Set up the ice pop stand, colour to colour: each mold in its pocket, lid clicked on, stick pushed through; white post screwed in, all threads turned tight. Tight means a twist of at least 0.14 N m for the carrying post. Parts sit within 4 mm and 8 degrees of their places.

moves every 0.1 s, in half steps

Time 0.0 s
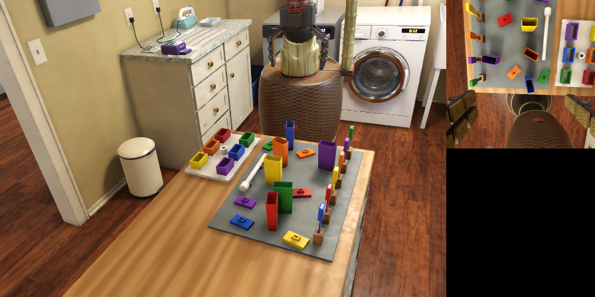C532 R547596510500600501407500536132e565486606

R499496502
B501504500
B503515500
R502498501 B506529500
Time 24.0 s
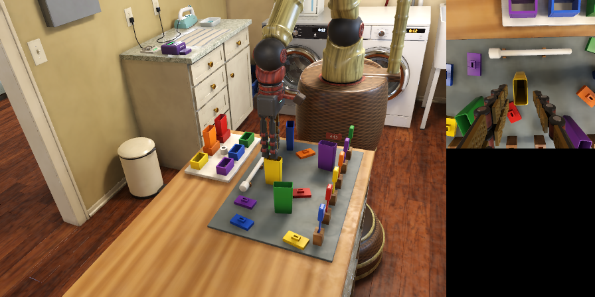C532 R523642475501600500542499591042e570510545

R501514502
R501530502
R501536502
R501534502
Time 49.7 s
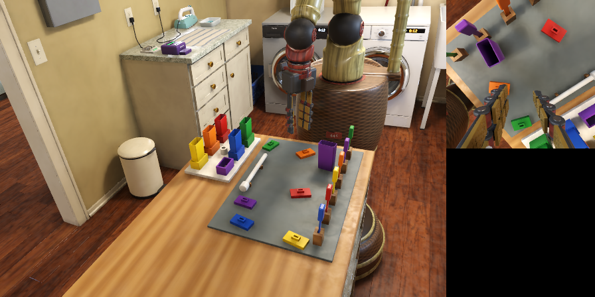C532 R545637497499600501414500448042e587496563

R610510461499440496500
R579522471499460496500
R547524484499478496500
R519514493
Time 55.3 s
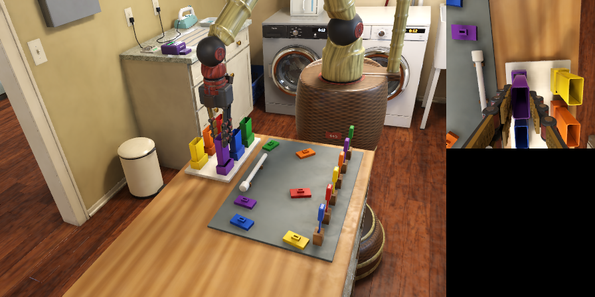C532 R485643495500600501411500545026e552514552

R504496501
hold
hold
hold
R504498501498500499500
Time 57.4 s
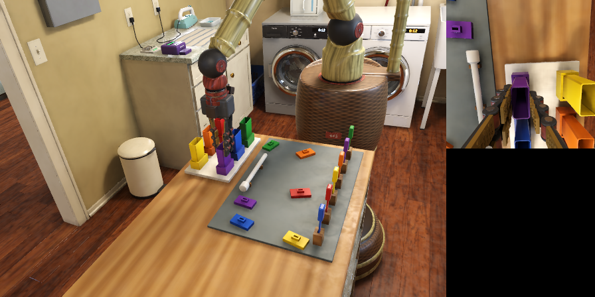C532 R486651495501600500411501545026e549518551

hold
R502498501500500500514
hold
hold
hold
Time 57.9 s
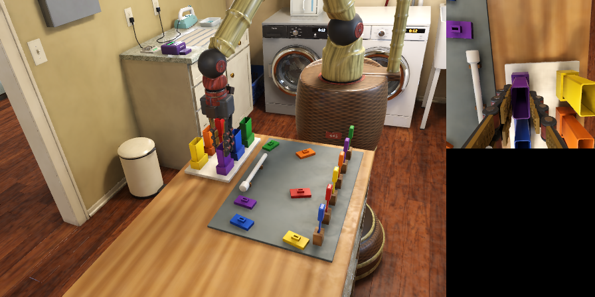C532 R486651495501600500411501545026e549518550

hold
hold
hold
hold
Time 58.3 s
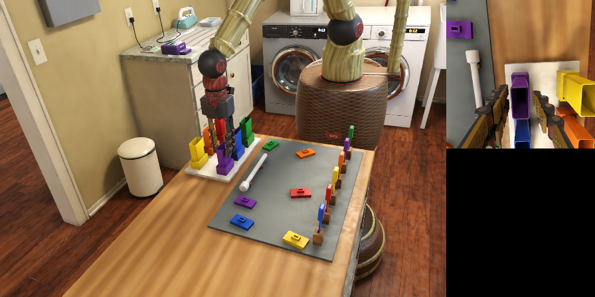C532 R486652495501600500411501545040e549518550

R502488501
R502458501
R512432497501504502500
R543442476501518502500
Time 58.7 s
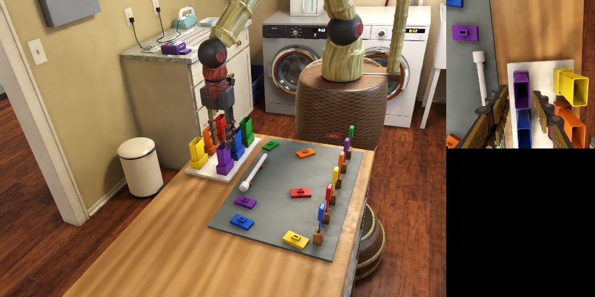C532 R487642494500600500412500548040e552514552

R577474453500532500500
R594506438500546500500
R599524435500558500500
R599530435499564498500
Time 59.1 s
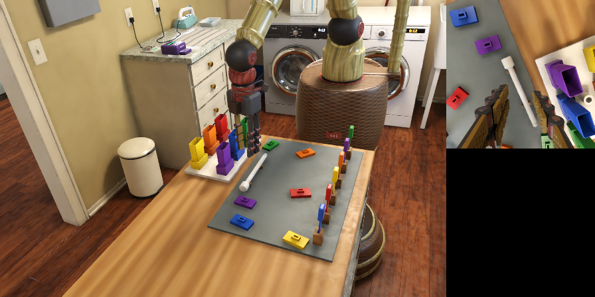C532 R507645481500600501436499577040e561512547

R599530437499566498500
R600532439499568498500
R600532439498566499500
R598532439498560499500
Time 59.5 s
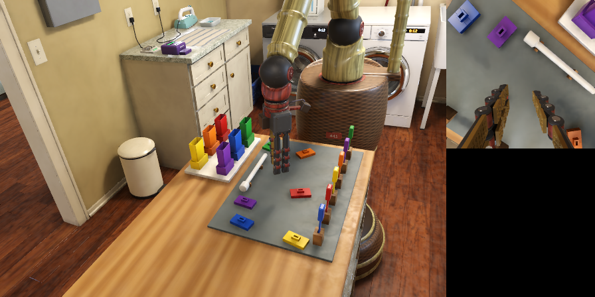C532 R529652467500600501480499598040e569515538

R591536443499552498500
R566540458499536498500
R539538475498520499500
R514520492498510499500
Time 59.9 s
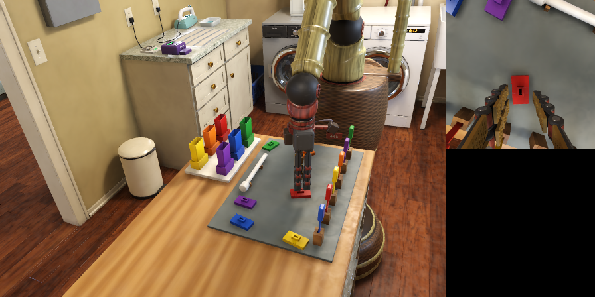C532 R542661458501600501504499600040e574520530

R502502501
hold
hold
hold
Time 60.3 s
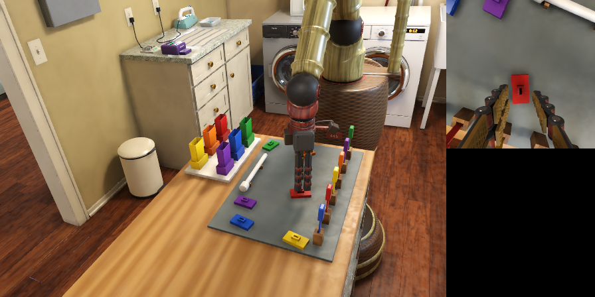C532 R542661459501600501505499600040e574520529

hold
R497496503
R497496503
hold
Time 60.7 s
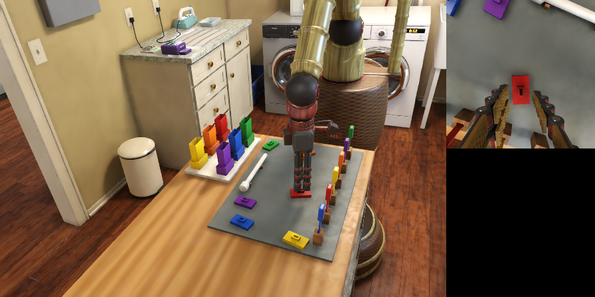C532 R541661459501600501505499600040e574521530

hold
R501514502500500500486
R499530502
R499530504500498500500
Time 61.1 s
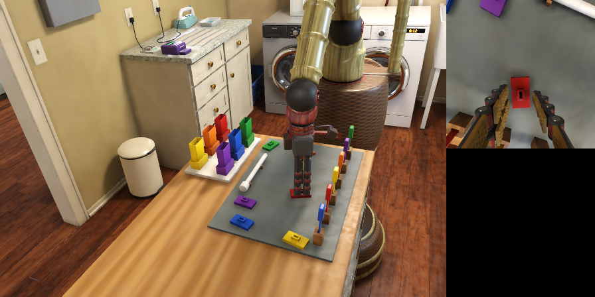C532 R541665459501600501505499600040e573523528

R499518502
R501508504
hold
hold
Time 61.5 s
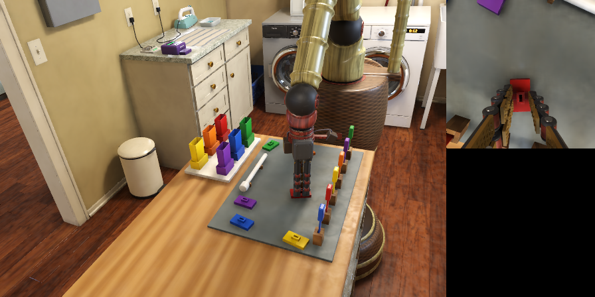C532 R541668459501600501504499600026e573524527

hold
hold
hold
R501496502500500500474
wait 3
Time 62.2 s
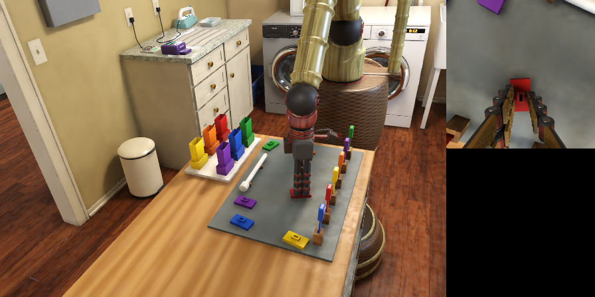C532 R541668459501600501504499600018e573524527

hold
hold
hold
hold
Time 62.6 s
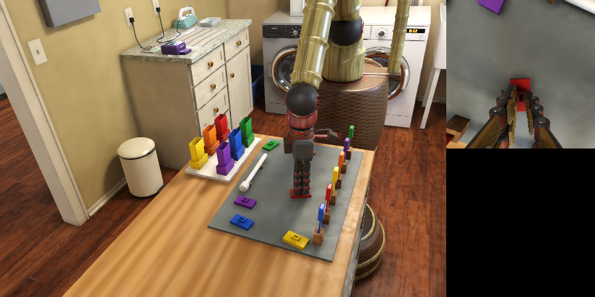C532 R541668459501600501504499600013e573524527

R497480505
R493448512500498500500
R479426532501490502500
R463424563502480501500
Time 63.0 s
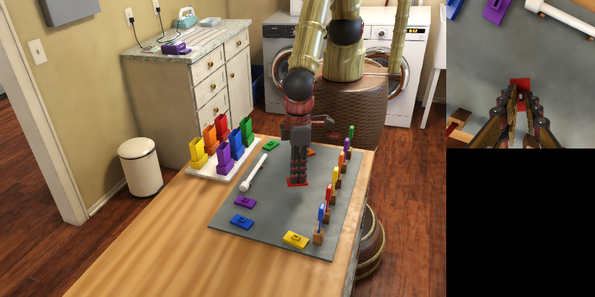C532 R538657463500600501498499600013e574518532

R445436584502472501500
R436452595504466501500
R435464600505462503500
R433470600505462503500
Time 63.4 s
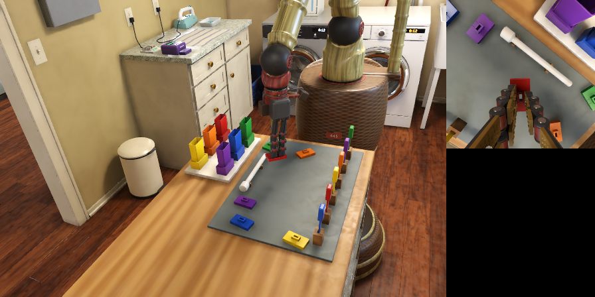C532 R525647484498600502472498596013e572509546

R435470601505460503500
R436470603505458505500
R436470603505458505500
R435470601505458505500
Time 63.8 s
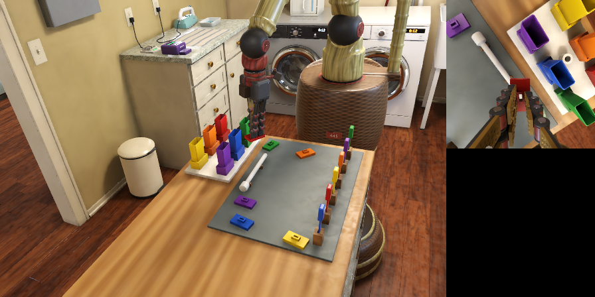C532 R511641506496600503444496583013e570503560

R435470601503458505500
R435470601503460505500
R435468601503462505500
R435468601503462505500
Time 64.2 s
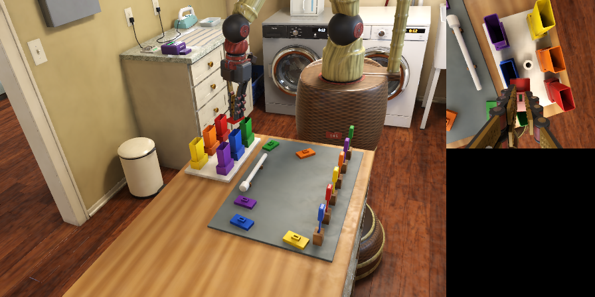C532 R496635527492600501423493563013e569498572

R437480601503466503500
R439498599503468503500
R450518577503476503500
R472540544503488503500
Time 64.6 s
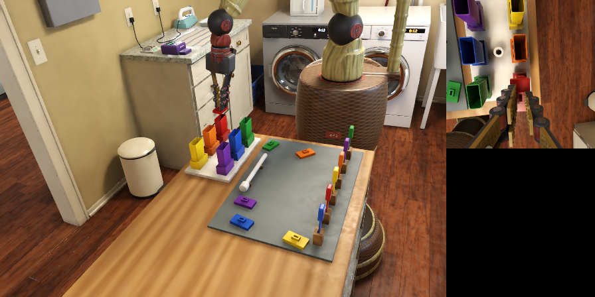C532 R484636546491600500412492546013e565498580

R492542517
R499522504501498502500
hold
hold
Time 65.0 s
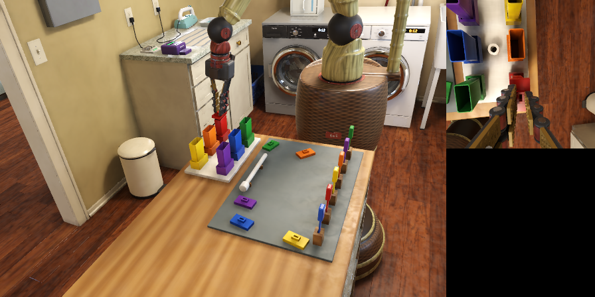C532 R484641547490599500411491545013e562500579

R503496503
hold
hold
R504496499
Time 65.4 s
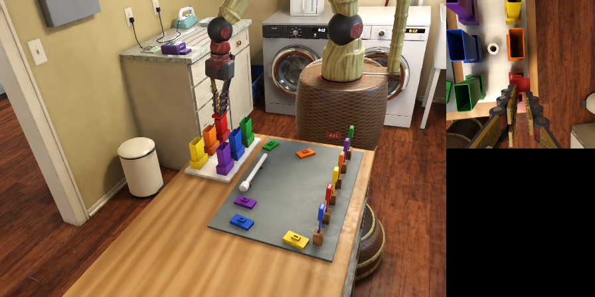C532 R484641547490599500411491545013e561500579

R506496500
hold
hold
hold
R505500503
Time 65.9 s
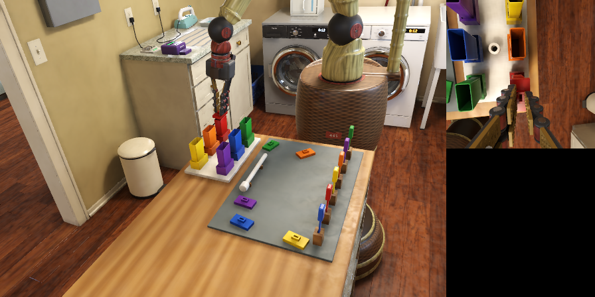C532 R484641547490599500411491545013e562500579

R507502502
R507502502
R502500501
R498500501
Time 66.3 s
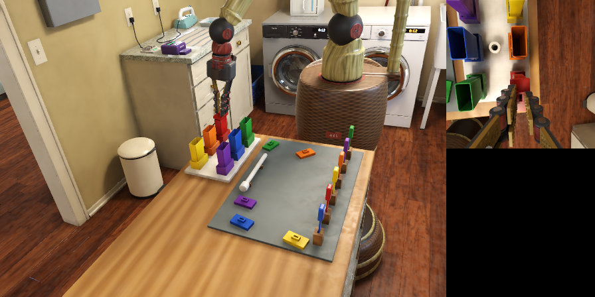C532 R485642547490599500411491545013e562500579

R498498499
R500500500
R502502501
R502502501500500494500
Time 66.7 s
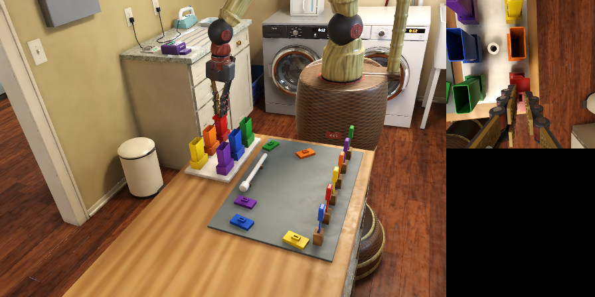C532 R484643547490599500411491545013e561501579

R501500502501500487500
R499502502500500485500
R499502502501500487500
R502508501500500492500
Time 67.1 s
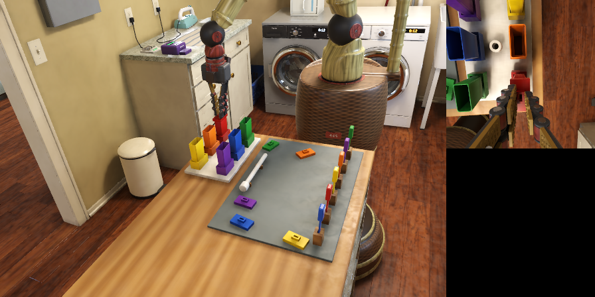C532 R483644547499600501411499545013e555503578

R507512502
R509518502
R509522502
R507524502
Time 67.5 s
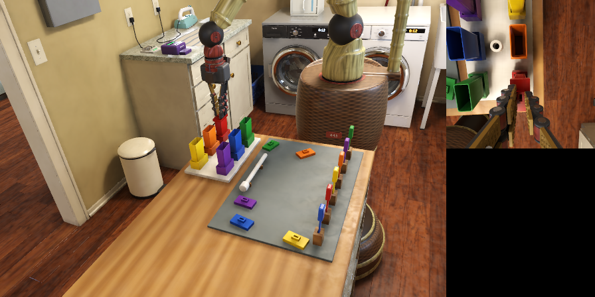C532 R483644547500600500410500545012e554504577

R507520502
R505510503
R502498501
R504496501
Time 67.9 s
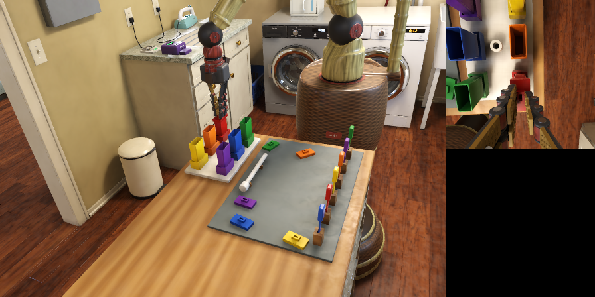C532 R483644547501600501410501545013e554504577

hold
R505496503
hold
hold
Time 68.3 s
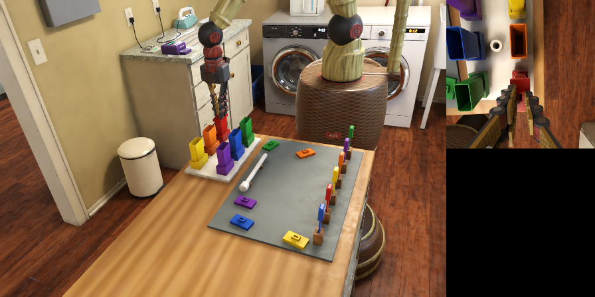C532 R484644547501600501411501545013e555504577

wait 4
R504494501500500500513
hold
R502496501
hold
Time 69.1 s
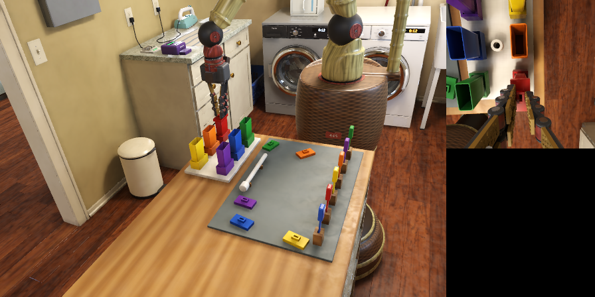C532 R484644547501600501411501545018e555504577

hold
hold
R510482497
R525458492500504500500
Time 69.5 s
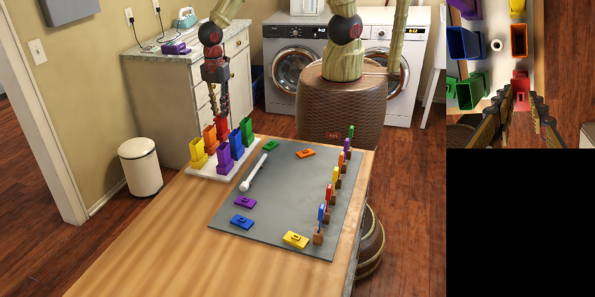C532 R484643547501600501411501545026e556503578

R550454479501512502500
R583476462501520502500
R603500451500526500500
R606514448498530499500
